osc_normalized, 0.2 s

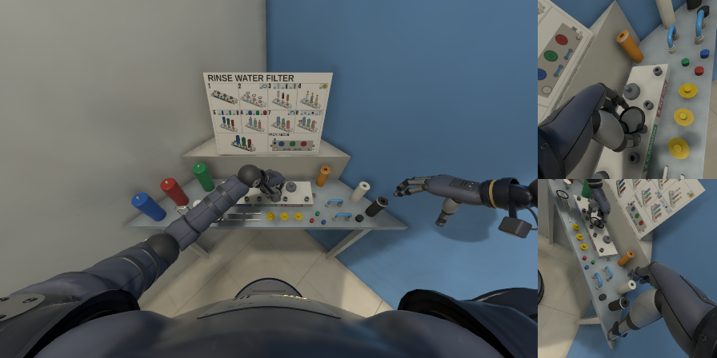R 346 -418 282, 0 0 -100, 79 62 0, 96, tips 15 -12 123, 21 106 124, 4 106 125, -13 107 122, -28 104 102. L 507 -27 95, 0 0 -100, -69 73 1, 32, tips 15 -15 124, 15 -80 126, 6 -44 71, -10 -41 63, -21 -39 58. Base. Head 0 55. Camera 123 -1 737, 57 0 -82, 0 -100 0

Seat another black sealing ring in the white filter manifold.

[0.000, 0.000, 0.000, 0.000, 0.000, 0.000, -1.00, 0.000, 0.000, 0.000, 0.000, 0.000, 0.000, 0.000, 0.000, 0.000, 0.000, 0.000, 0.000, 0.000, 0.000, 0.000, 0.177, -0.229, -0.001, 0.000, 0.000, 0.000, 0.36, 0.000, 0.000, 0.000, 0.000, 0.000, 0.000, 0.000, 0.000, 0.000, 0.000, 0.000, 0.000, 0.000, 0.000, 0.000, 0.000, 0.000, 0.000, 0.000, 0.000]
